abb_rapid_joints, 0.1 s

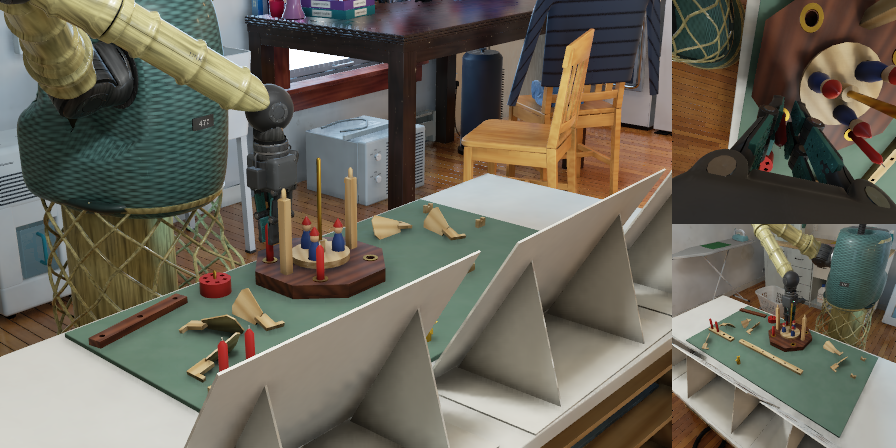R joints 134 40 37 127 -74 -55 -18, 581 -181 89, 1 0 -100, 100 -7 1, 13. Torso joints 572. Base. Camera 1743 -1377 702, -61 72 -34, 77 64 -2
MoveAbsJ [133.8,39.5,37.1,127.4,-74.1,-55.1,-18.5], vmax, fine, tool0;
g_MoveTo 12.6;
Set_torso [571.7];
Set_base [0.0,0.0,0.0];

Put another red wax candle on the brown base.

MoveAbsJ [133.4,39.3,36.8,127.4,-74.6,-54.6,-18.2], vmax, fine, tool0;
g_MoveTo 0.0;
